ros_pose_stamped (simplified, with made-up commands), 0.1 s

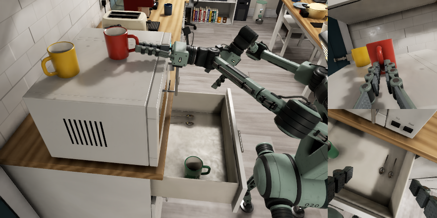R 565 -198 1015, 51 11 -85, 21 -98 0, 116. L 836 -22 1246, 99 4 13, 4 -100 0, 10. Camera 684 713 1631, 7 -74 -67, -99 -11 1
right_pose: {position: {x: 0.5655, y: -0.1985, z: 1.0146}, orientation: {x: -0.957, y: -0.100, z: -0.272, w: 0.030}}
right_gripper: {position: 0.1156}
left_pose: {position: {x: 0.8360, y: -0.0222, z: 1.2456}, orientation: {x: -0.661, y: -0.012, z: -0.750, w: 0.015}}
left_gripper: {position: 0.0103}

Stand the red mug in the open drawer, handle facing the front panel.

right_pose: {position: {x: 0.5650, y: -0.1984, z: 1.0150}, orientation: {x: -0.956, y: -0.100, z: -0.272, w: 0.030}}
left_pose: {position: {x: 0.8348, y: -0.0224, z: 1.2596}, orientation: {x: -0.658, y: -0.012, z: -0.753, w: 0.015}}
left_gripper: {position: 0.0009}
